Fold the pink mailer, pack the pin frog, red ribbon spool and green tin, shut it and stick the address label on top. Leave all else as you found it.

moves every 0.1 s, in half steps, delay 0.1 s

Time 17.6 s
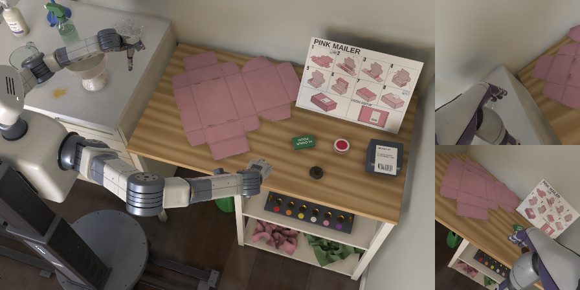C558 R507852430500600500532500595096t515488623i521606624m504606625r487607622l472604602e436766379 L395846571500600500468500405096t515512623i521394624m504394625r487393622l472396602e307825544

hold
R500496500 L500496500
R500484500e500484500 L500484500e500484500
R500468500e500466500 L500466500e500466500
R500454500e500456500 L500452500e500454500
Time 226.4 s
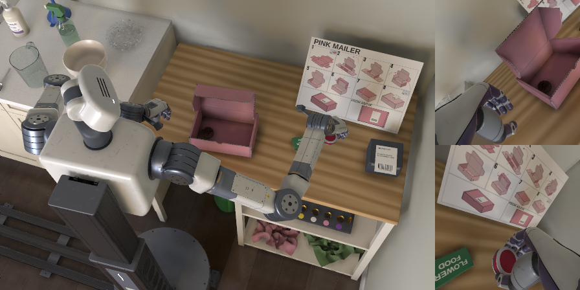C558 R580874486499600497575503566045t515518624i521577625m503578625r488573622l472574609e527828394 L425858500506599509446510417021t515471624i521435625m504435626r487435621l472432609e334821513

R400490483495462505500
R400492483495462505500
R402492483495462505500
R402492483495462503500
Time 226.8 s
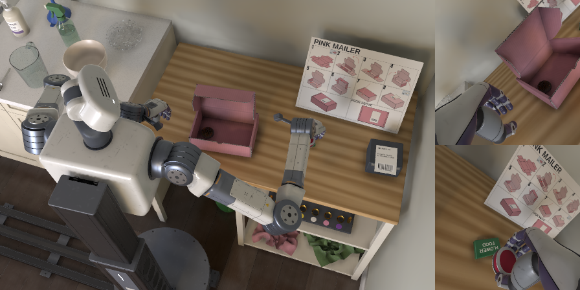C558 R559872482498600493554507584045t515518624i521577625m503578625r488573622l472574609e526825384 L425858500506599508446510417021t515471624i521435625m504435626r487435621l472432609e334821513

R402490483495462503500
R400492485495464505500
R400492494497470505500
R400494500497476503500
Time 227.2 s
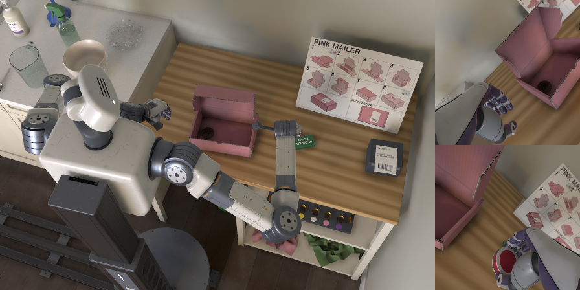C558 R535869478499599488525512596045t515518624i521577625m503578625r488573622l472574609e524823378 L425858500506599509446510417021t515471624i521435625m504435626r487435621l472432609e334821513

R396496511497482503500
R396498519498488502500
R395500524
R394500528500496502500
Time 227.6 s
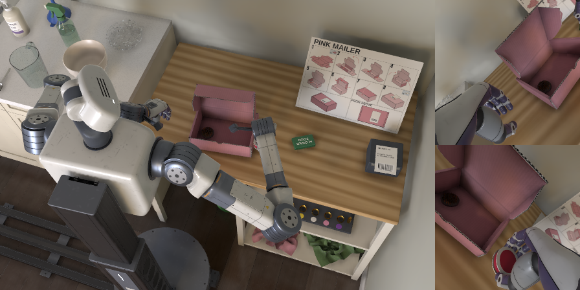C558 R513869479499599486511514598045t515518624i521577625m503578625r488573622l472574609e525824381 L425858500506599509446510417021t515471624i521435625m504435626r487435621l472432609e334821513

R397502533502496502500
R405504542504496501500
R417510558508496500500
R429516569510494500500
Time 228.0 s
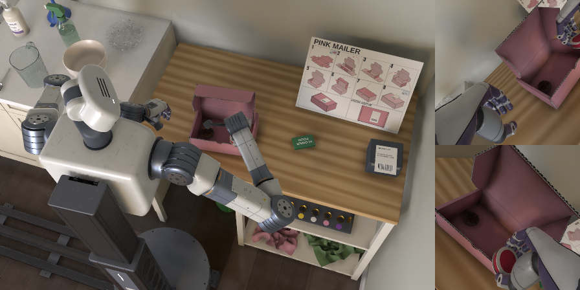C558 R491869486499599488508512599045t515518624i521577625m503578625r488573622l472574609e521835393 L425858500505599509446510417021t515471624i521435625m504435626r487435621l472432609e334821513

R445528574512492499500
R460540568514494499500
R476558550513496501500
R492572530508496500500
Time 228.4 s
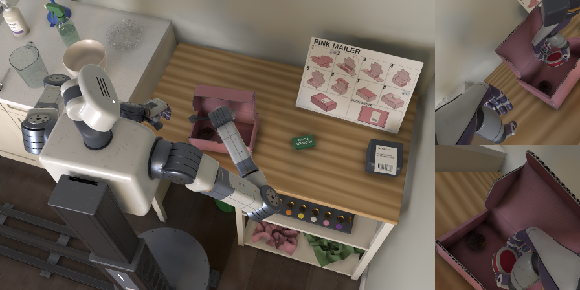C558 R478875502500600496504504600045t515518624i521577625m503578625r488573622l472574609e512847407 L425858500505599509446510417021t515471624i521435625m504435626r487435621l472432609e334821513

R502572516
R504562509502498502500
R503550503
R502536500502500500500
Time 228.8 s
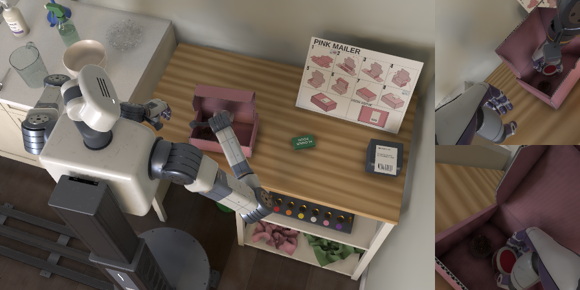C558 R477889507500600499501501600045t515518624i521577625m503578625r488573622l472574609e507850406 L425858500506599509446510417021t515471624i521435625m504435626r487435621l472432609e334821513

R500520500
R500508500
hold
Rt500520496i500487498m501493498r499498499
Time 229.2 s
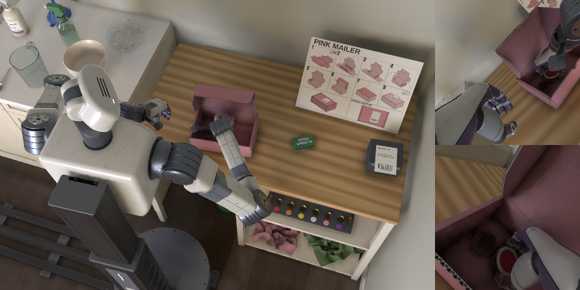C558 R477894507500600500501500600045t515518624i521577625m503578625r488573622l472574609e506851405 L425858500506599509446510417021t515471624i521435625m504435626r487435621l472432609e334821513

Rt500515498i500490499m501495499
Rt500505500i500497500m500498500r500499500
Rt500499500i500501500m499501500r501502500l500501500
Rt500497500i499503500m499503500r501504500l500504500
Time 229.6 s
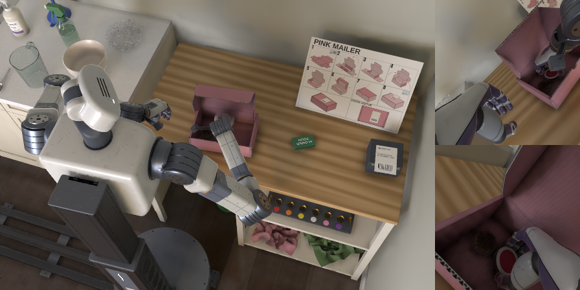C558 R477894507500600500501500600045t515517624i521577625m504578625r487572621l472574609e506851405 L425858500506599509446510417021t515471624i521435625m504435626r487435621l472432609e334821513

Rt500496500i499505500m500505500r501506500l500506500
Rt500483500i500517500m501516500r500517501l500520498
Rt501477500i500525499m501524500r500526501l499526493
Rt500479499m501520500r500524500l500519493
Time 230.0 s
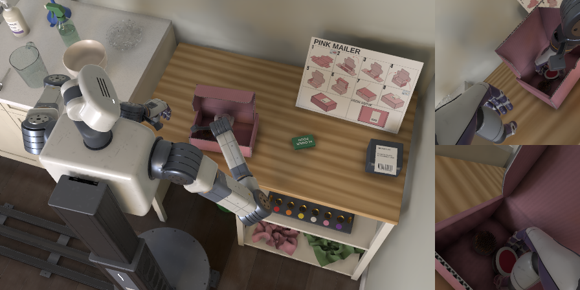C558 R477894507500600500501500600061t515509625i521586626m503586626r488582622l472585610e506851405 L425858500506599509446510417021t515471624i521435625m504435626r487435621l472432609e334821513

Rt500488498r500515498l501508496
Rl500505497
hold
Rr500501500l500502499
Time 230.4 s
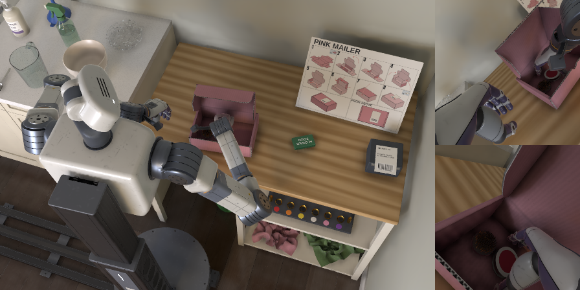C558 R477894507500600500501500600096t515488623i521605625m504606626r488606622l472603603e506851405 L425858500506599509446510417021t515471624i521435625m504435626r487435621l472432609e334821513

hold
hold
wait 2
R500496500
R500478498
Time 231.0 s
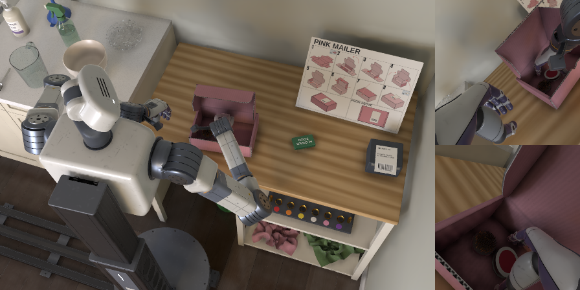C558 R477894507500600500501500600096t515488623i521605625m504606626r488607622l472605602e506851405 L425858500506599509446510417021t515471624i521435625m504435626r487435621l472432609e334821513

R500456498
R499430494498502500500
R499412488
R506416474494502499500
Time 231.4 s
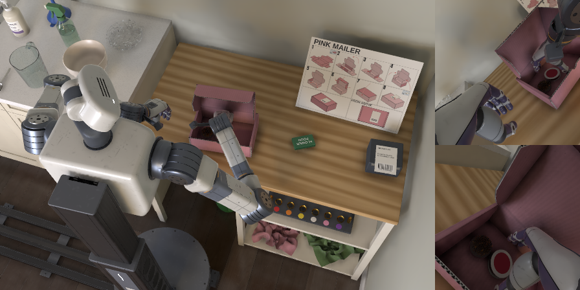C558 R477888506500600500502500600096t515488623i521605625m504606626r488607622l472605602e508850406 L425858500506599509446510417021t515471624i521435625m504435626r487435621l472432609e334821513

R517434457490504500500
R534456439488506501500
R549476424486506501500
R564488426486506501500
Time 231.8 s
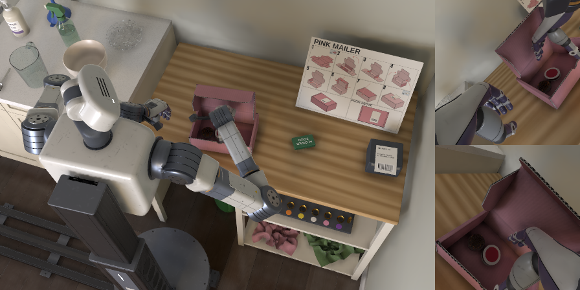C558 R479871499500600495504505600096t515488623i521605625m504606626r488607622l472605602e515844404 L425858500506599508446510417021t515471624i521435625m504435626r487435621l472432609e334821513

R576492438490506500500
R588496454494504501500
R597500466496504501500e527438439
R603500473e517448447
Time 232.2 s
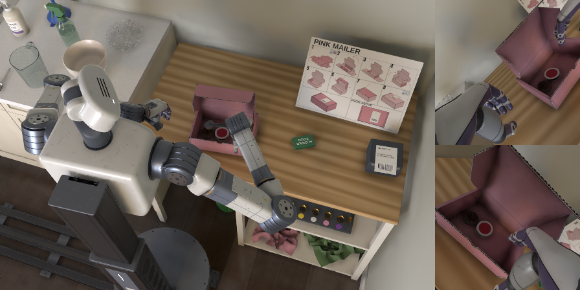C558 R497869483499599487509513599096t515488623i521605625m504606626r488607622l472605602e524830389 L425858500506599509446510417021t515471624i521435625m504435626r487435621l472432609e334821513

R601500475500504498500
R592500480500508498500
R583502486500514500500
R569504495502520498500
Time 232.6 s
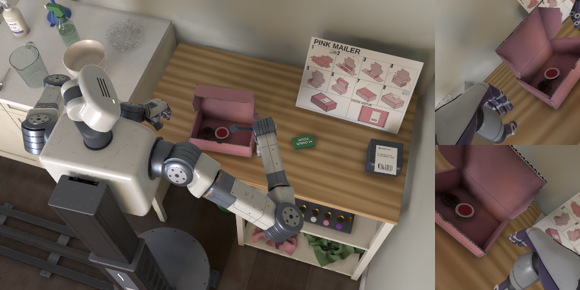C558 R516869478498599486512514598096t515488623i521605625m504606626r488607622l472605602e526821379 L425858500506599509446510417021t515471624i521435625m504435626r487435621l472432609e334821513

R556504504502526498500
R546504512503530497500
R536504516503534495500
R533506517503536495500
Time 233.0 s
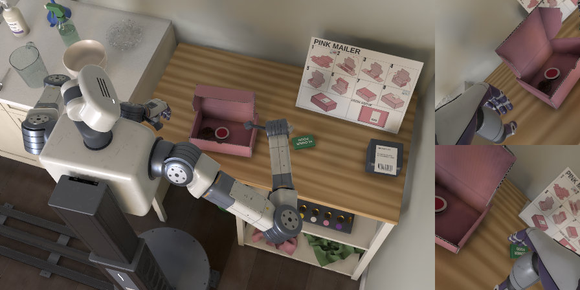C558 R531869479497599488531512594096t515488623i521605625m504606626r488607622l472605602e525822378 L425858500506599509446510417021t515471624i521435625m504435626r487435621l472432609e334821513

R533506517503536495500
R533506517503536497500
R533506519503538497500
R531506520503538495500
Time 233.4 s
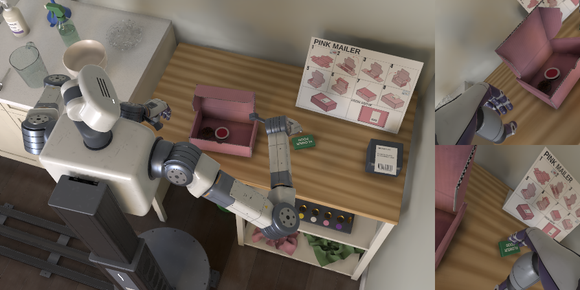C558 R538871482496600492555509583096t515488623i521605625m504606626r488607622l472605602e524828383 L425858500506599509446510417021t515471624i521435625m504435626r487435621l472432609e334821513

R531506518501536496500
R531506518502536498500
R533506519503536497500
R533506517503536495500
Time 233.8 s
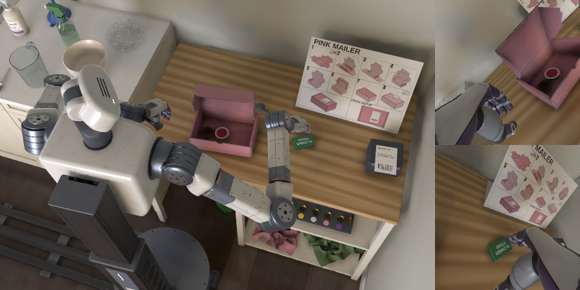C558 R545872487496600494576506564096t515488623i521605625m504606626r488607622l472605602e522833391 L425858500506599509446510417021t515471624i521435625m504435626r487435621l472432609e334821513

R533506517503536495500
R533506519503536495500
R531506520503536497500
R529508518503534497500
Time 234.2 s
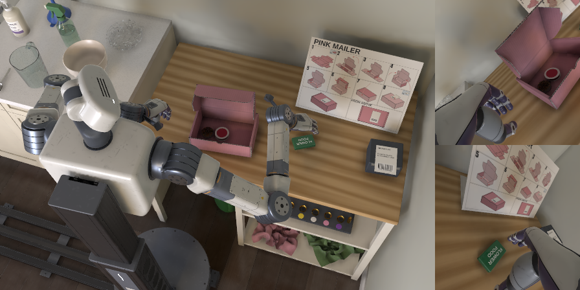C558 R551873490498600497590503544096t515488623i521605625m504606626r488607622l472605602e520838400 L425858500506599509446510417021t515471624i521435625m504435626r487435621l472432609e334821513

R528514514502532498500
R521528512502524498500
R514542507502516498500
R507554503
